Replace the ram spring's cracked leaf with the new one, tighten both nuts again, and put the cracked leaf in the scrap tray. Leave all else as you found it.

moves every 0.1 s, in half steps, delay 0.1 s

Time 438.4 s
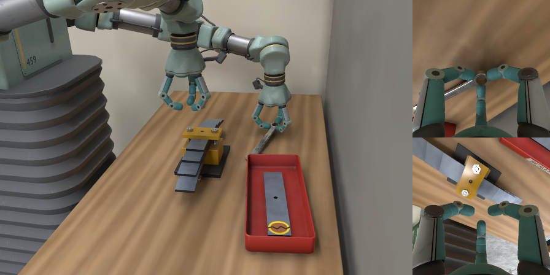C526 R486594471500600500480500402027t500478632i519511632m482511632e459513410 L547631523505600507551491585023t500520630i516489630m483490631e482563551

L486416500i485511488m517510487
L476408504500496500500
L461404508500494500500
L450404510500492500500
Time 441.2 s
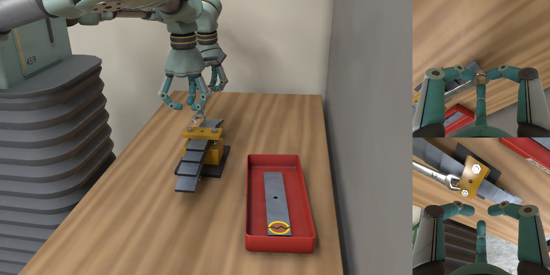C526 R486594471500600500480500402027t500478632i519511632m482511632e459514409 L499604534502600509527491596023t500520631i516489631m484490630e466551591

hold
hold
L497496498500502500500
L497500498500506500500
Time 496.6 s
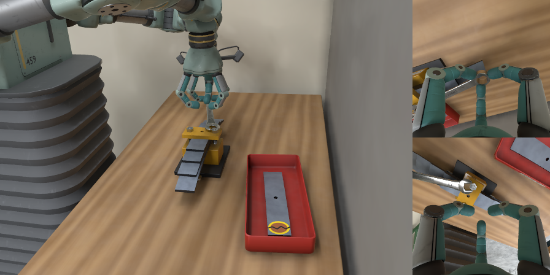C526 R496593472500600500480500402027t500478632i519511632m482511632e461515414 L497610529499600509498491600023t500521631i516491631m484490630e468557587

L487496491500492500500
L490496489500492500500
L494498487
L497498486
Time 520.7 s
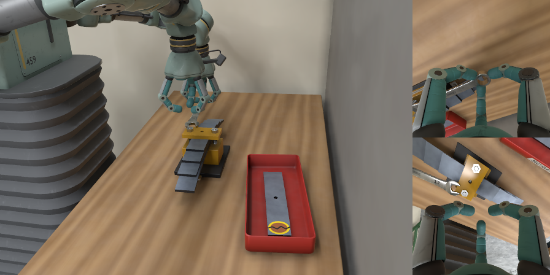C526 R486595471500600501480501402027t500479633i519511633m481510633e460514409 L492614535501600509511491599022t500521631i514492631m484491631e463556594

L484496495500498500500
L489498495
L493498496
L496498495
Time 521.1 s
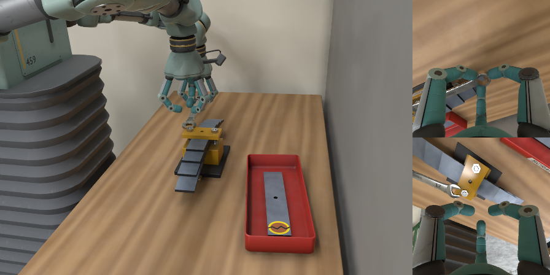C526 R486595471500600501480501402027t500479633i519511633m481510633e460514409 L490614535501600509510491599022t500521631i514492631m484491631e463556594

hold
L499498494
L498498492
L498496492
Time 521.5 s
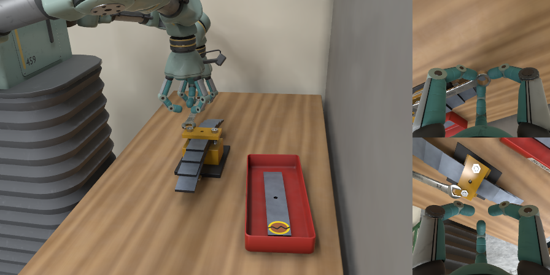C526 R486595471500600501480501402027t500479633i519511633m481510633e460514409 L490614534501600509510491599022t500521631i515492631m484491631e463556594

L498496492
L494496494500498500500
L489496495498494499500
L484496495498492499500
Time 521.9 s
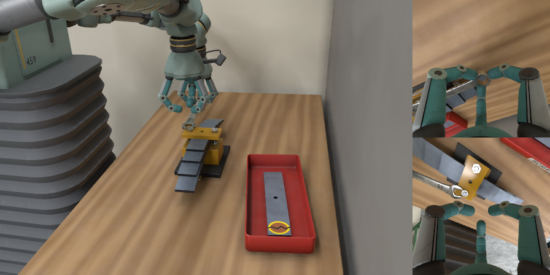C526 R486595471500600501480500402027t500479633i519511633m481510633e460514409 L490614533501600509509491599022t500522632i515492631m484491631e463557593

L483496494500492500500t500489494i487505492m514510488
L483496494500492500500
L483496494500492500500
L484496492500492500500
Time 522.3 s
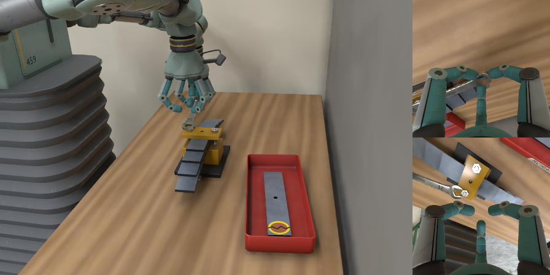C526 R486595471500600501480501402027t500479633i519511633m481510633e460514409 L488614533501600509504491600022t500522632i514492631m484491631e463557593

L484496492500492500500
L485494490498490499500
L485494490498490499500
L487494487
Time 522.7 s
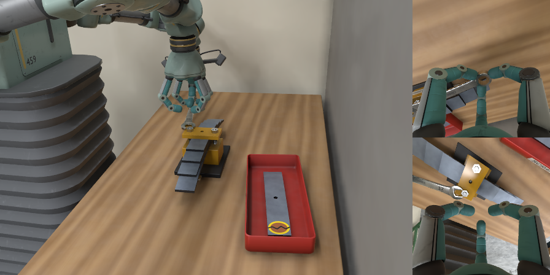C526 R486595471500600500480500402027t500479633i519511633m481510633e460514409 L485614533500600509498491600022t500522632i514492631m484491631e462558594

L490496486500494500500
L494498487
L498498489
L500498488
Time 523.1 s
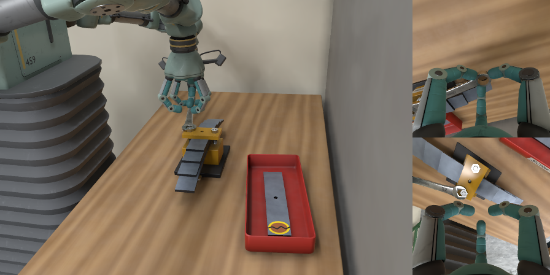C526 R486595471500600501480501402027t500479633i519511633m481510633e459514409 L484614531500600508495492600022t500522632i514492631m484491631e463559593

L500496488
L500496488
L498496492
hold
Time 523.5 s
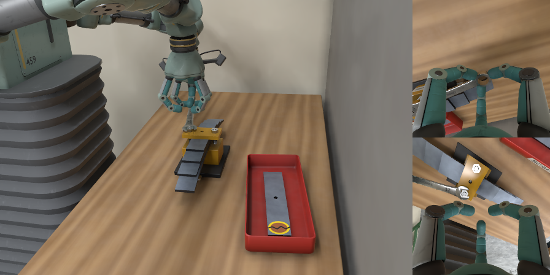C526 R486595471500600501480501402027t500479633i519511633m481510633e460514409 L485614529500600508495492600022t500522632i514492631m484491631e464559591

L497496498
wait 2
L502496497500504500500
L508496498500508500500
L514496497501510498500
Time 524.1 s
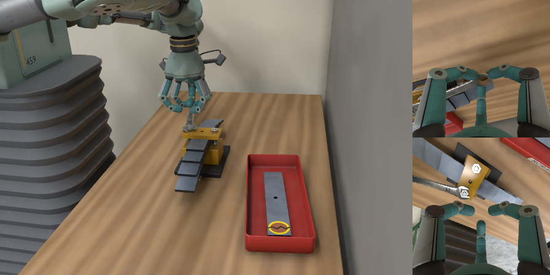C526 R486595471500600501480501402027t500479633i519511633m481510633e460514409 L485614529500600508496492600022t500522632i514492631m484491631e465559591

L516496498501510498500t500489493i488505493
L517496497500510500500
L517496497500512500500
hold
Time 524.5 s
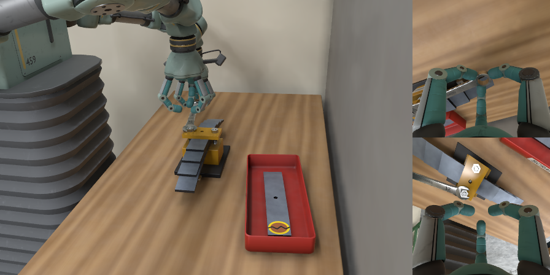C526 R486595471500600501480501402027t500479633i519511633m481510633e460514409 L488614529500600509502491600022t500522631i514492631m484491631e465558590

hold
hold
L507496497499502497500
L509496497
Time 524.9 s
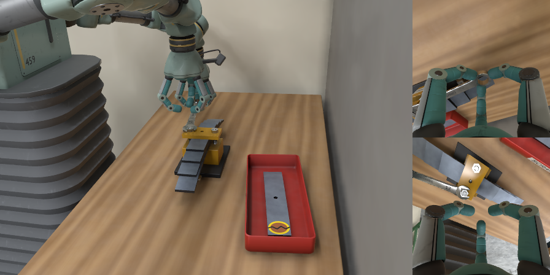C526 R485595471500600501480501402027t500479633i519511633m481510633e460514409 L488614529500600509505491599022t500522631i514492631m484491631e466558590

L509496497498504499500
L509496497500504500500
hold
hold
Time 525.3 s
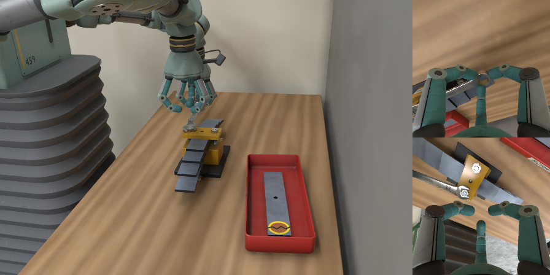C526 R485595471500600501480501402027t500479633i519511633m481510633e460514409 L489614529500600508507492599022t500522631i515491632m485491631e466558590

hold
L509496497499502497500t500488493i487506491
hold
L512494496499504497500
L512494496
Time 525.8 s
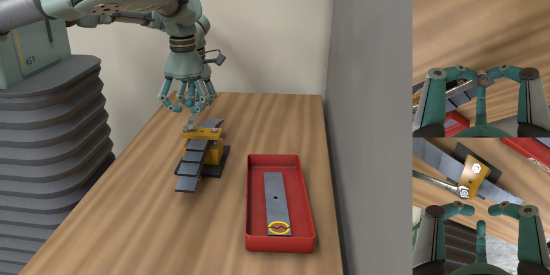C526 R485595471500600501480501402027t500479633i519511633m481510633e460515409 L489614529501600508508492599022t500522631i516491631m485491631e466558590

L512494496i485507491m513511489
hold
Lm510510490
hold
L508496498499500497500
hold
Li484506492m509509491
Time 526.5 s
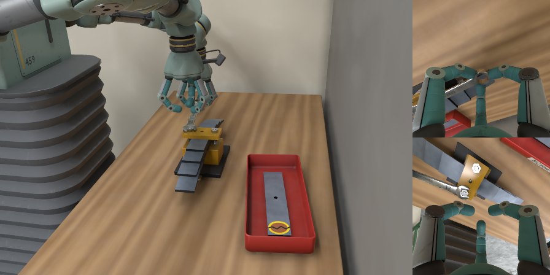C526 R485595471500600501480501402027t500479633i519511633m481510633e460515409 L490614529501600508510492599021t500521631i518492631m488492630e466558589

L509494497
L511494498501500498500
L512494496501502498500
L514494497499504497500
L515494495
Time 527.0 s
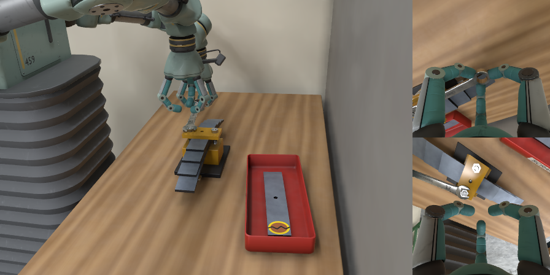C526 R485595471500600501480501402027t500479633i519511633m481510633e460515409 L490614529500600509511491599021t500521631i519491632m488492630e466558589

hold
L514494497501500496500t501490494i483505492m507508492
hold
hold
L514494497499500497500
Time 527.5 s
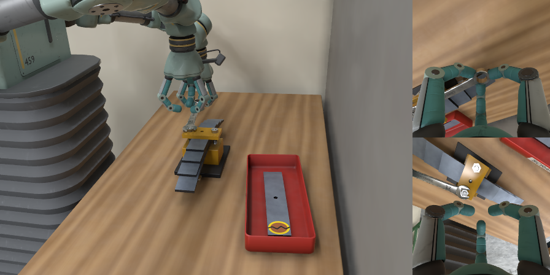C526 R485595471500600501480501402027t500479633i519511633m481510633e460515409 L491614529500600508513492599021t500520631i519491632m489493630e466557589

L517494497499502497500
L519494496t501491494m506507493
L519494496501502496500
L519494496501502496500t500492495i483508489m508506492
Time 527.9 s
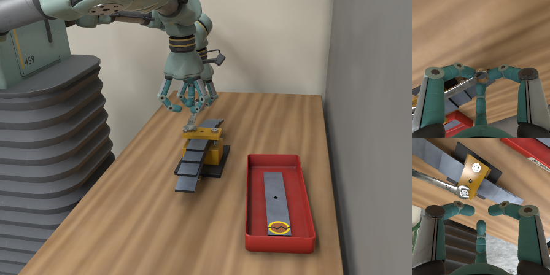C526 R485595471500600501480501402027t500479633i519511633m481510633e460515409 L491614529500600508514492599021t500520631i520491632m489493630e467557589

hold
hold
hold
hold
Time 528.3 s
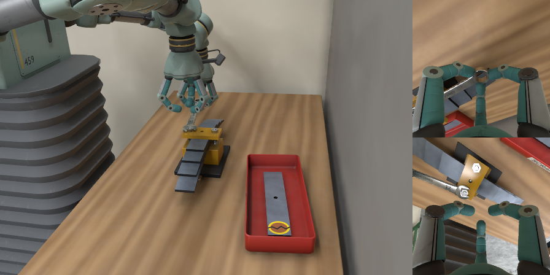C526 R485595471500600501480501402027t500479633i519511633m481510633e460515409 L491614528500600509515491598020t500520630i522491631m491493629e467557588

L508494498499496494500t500491495i480508489m507505492
L503494499498490496500
L496494499499488497500
L493494500501488498500
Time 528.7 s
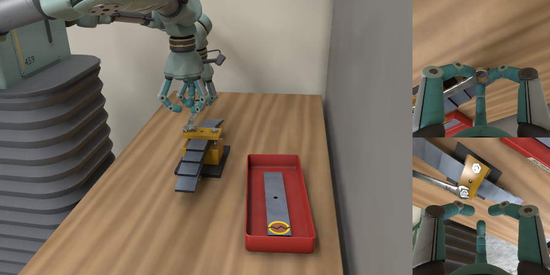C526 R485595471500600501480501402027t500479633i519511633m481510633e460515409 L491614529501600508512492599020t500519630i522492631m491493629e467558589

L493494500501492498500
L494494498
hold
hold
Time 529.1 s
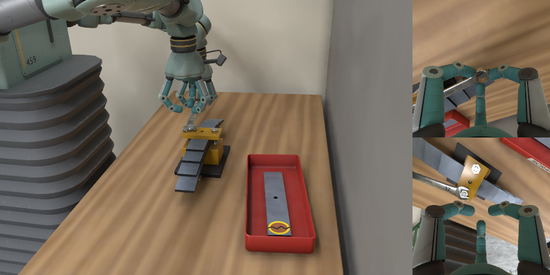C526 R486595471500600501480501402027t500479633i519511633m481510633e460514409 L490614529501600509509491599020t500520630i521492631m491493629e466558589

hold
hold
L498496503
L496496509
L495496518i480507490m508507491
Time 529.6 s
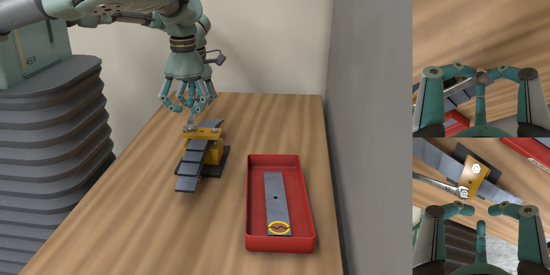C526 R486595471500600501480501402027t500479633i519511633m481510633e460514409 L490614529501600508509492599021t500519630i521491631m490492630e466558590

L495498523
L494496527
L496494528t500494496i481510490m508509491
L497490527
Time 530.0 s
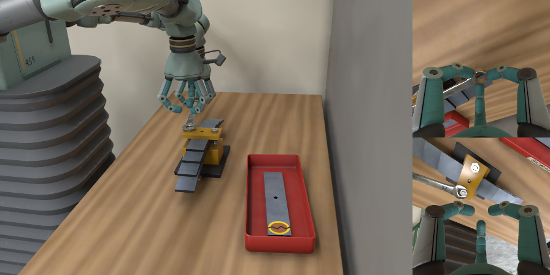C526 R486595471500600501480501402027t500479633i519511633m481510633e460514409 L489614531501600509509491599020t500518630i520489631m490491629e464557592

L497484522
L498478518
L497472512
L497470505m507507493
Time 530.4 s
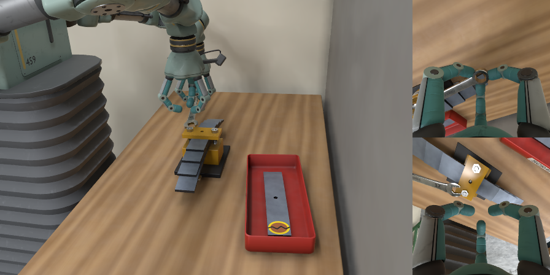C526 R486595471500600501480501402027t500479633i519511633m481510633e460514409 L489611535501600509508491599020t500519630i520490632m489493629e462555595

L496470499500498500500i484511488m509505492
L497474498
L497478498i485512488m512504492
hold
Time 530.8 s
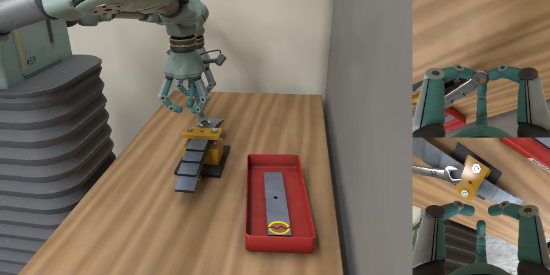C526 R486595471500600501480501402027t500479633i519511633m481510633e460514409 L489607535501600509507491599020t500519629i517489632m488494629e463553595

Li485513487m512505491
hold
hold
hold
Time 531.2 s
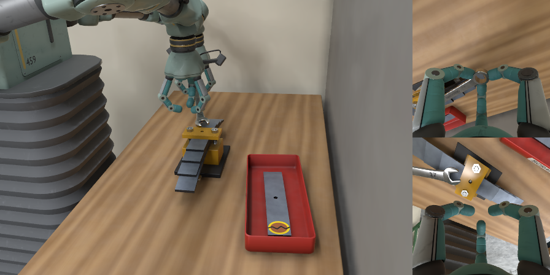C526 R486595471500600501480501402027t500479633i519511633m481510633e460514409 L489606536501600509507491599020t500519629i518489632m488494630e463552595

L498494503i485514487m512504491
L496494509498498499500
L497492519498496499500
L495494526
L494494532500494500500
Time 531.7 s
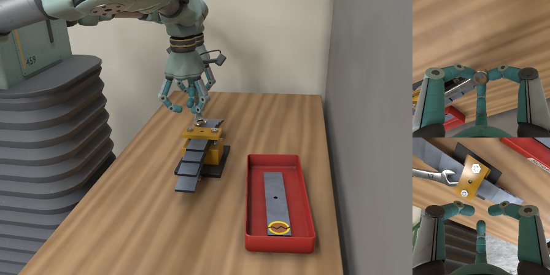C526 R486595471500600501480501402027t500479633i519511633m481510633e460514409 L489606537501600508506492599020t500519629i518490632m488494630e461552597

L491494532500490500500
L491494528500484500500t500493498i485514486m512503491
L490496522499482502500
L488498518499478502500
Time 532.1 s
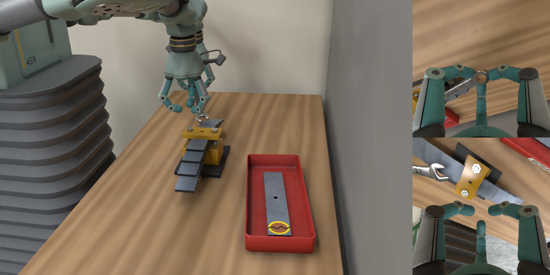C526 R486595471500600501480501402027t500479633i519511633m481510633e460514409 L488605543501600509501491600020t500519629i519490632m489494630e457551601

L486500517498474499500
L485502519498470499500
L486502522498468499500
L486500522500468500500
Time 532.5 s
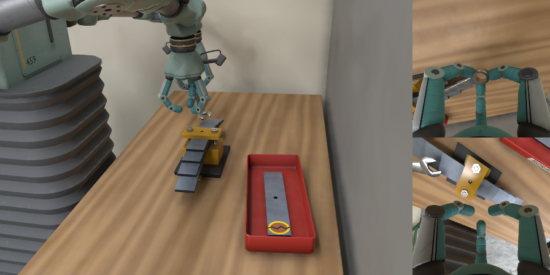C526 R486595471500600501480501402027t500479633i519511633m481510633e460514409 L486606547499600508486492599020t500519629i520491632m490493629e454552604

L484502521500468500500i483514485
L485502519500466500500
L485502519500466500500
L486504517500466500500
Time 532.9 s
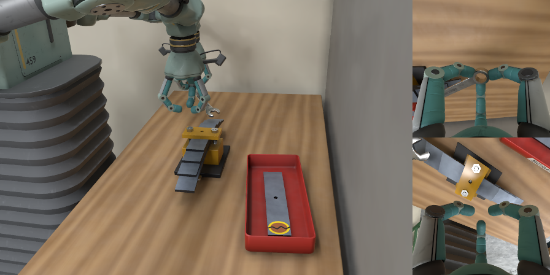C526 R486595471500600501480501402027t500479633i519511633m481510633e460514409 L484607551497600508466492594020t500520630i520491632m490493629e450552606

L486506517500466500500
L486510515498466499500
L487510513498468499500
L486512510498468499500
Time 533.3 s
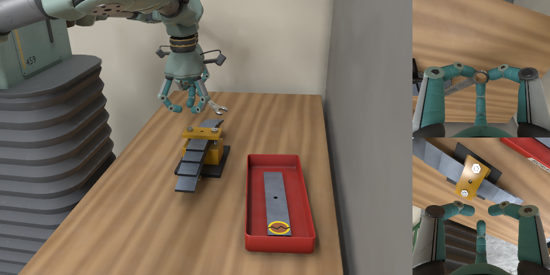C526 R486595471500600501480501402027t500479633i519511633m481510633e460514409 L482609554496600507447491584020t500520630i520491632m490493629e447553609

L487514508500468500500
L488516507500466500500t499493499i482513484m510504492
L490516508498466499500
L489516510498466499500
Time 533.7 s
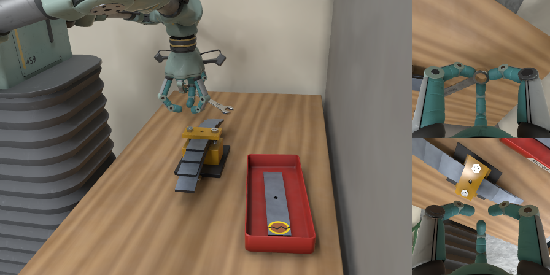C526 R486595471500600501480501402027t500479633i519511633m481510633e460514409 L480612556494600506431492572020t500520630i520491632m490493629e444554610

L489514510498466499500
L487514508500466500500
L488514507501468498500
L488516507501468498500e484538499
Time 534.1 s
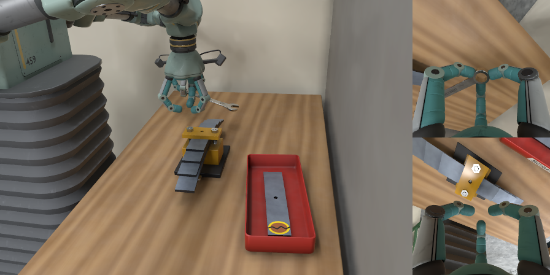C526 R486595471500600501480501402027t500479633i519511633m481510633e460514409 L478615558493600504417492556020t500520631i520492632m490493630e441556612

L490518508501468498500e480558494
L488524507500468500500e475576491
L491530506500472500500e474574488
L492536505500476500500e475568486
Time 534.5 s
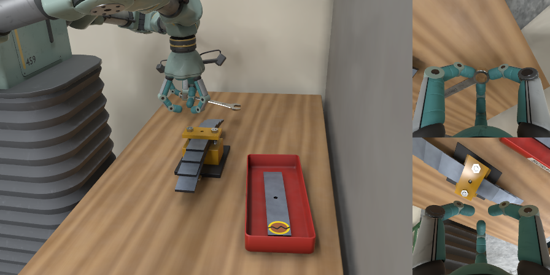C526 R486595471500600501480501402027t500479633i519511633m481510633e460514409 L477619559492600504408491538020t500520631i520492632m490493630e438564612

L493538503500482500500e478558486
L494540501501488498500e483548486
L496538499499494497500t499493497i483514484
L498534499
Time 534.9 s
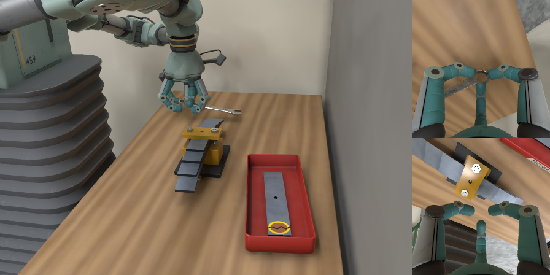C526 R486595471500600501480501402027t500479633i519511633m481510633e460514409 L476626560491600503404491527020t500520631i520492632m490493630e433574610

L498528499
L498520499
L497514498
L497506498
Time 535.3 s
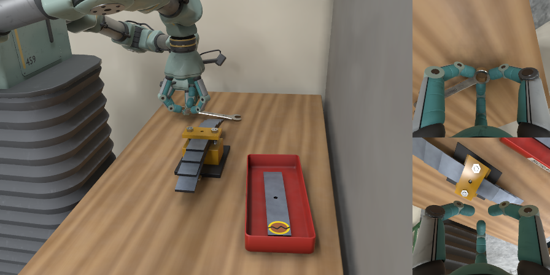C526 R486595471500600501480501402027t500479633i519511633m481510633e460514409 L476632560492600502404492526020t500521630i520492632m490493629e431578609

hold
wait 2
L498498499
L498500499t499491497
L498504499
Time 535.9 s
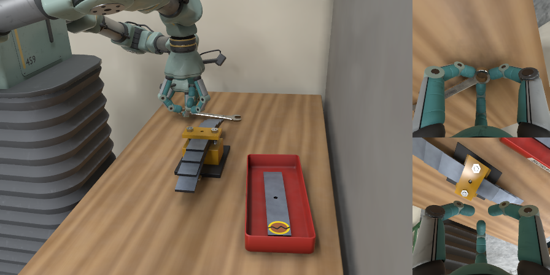C526 R486595471500600501480501402027t500479633i519511633m481510633e460514409 L476633560492600502404492526020t500521631i520493632m490494629e431579608

L498506499
L497506498
L497506498502498501500t499491496i483512485m509503493
L496506499
